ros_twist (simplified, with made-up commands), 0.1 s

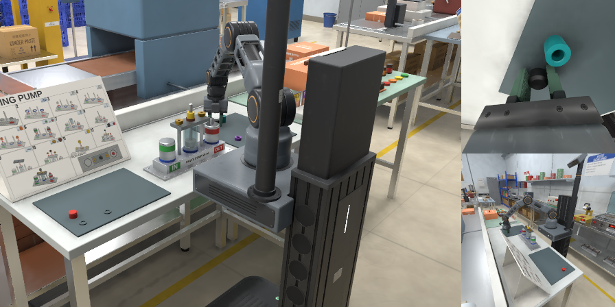R 529 -275 15, 0 0 -100, -75 -66 0, 31. Base. Camera -704 1056 730, 59 -69 -43, -75 -66 4

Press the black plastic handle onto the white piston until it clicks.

twist: {linear: {x: -0.021, y: 0.039, z: 0.166}, angular: {x: 0.00, y: 0.00, z: 0.09}}
gripper: {position: 0.018}
cmd_vel: {linear: {x: 0.000, y: 0.000}, angular: {z: 0.00}}
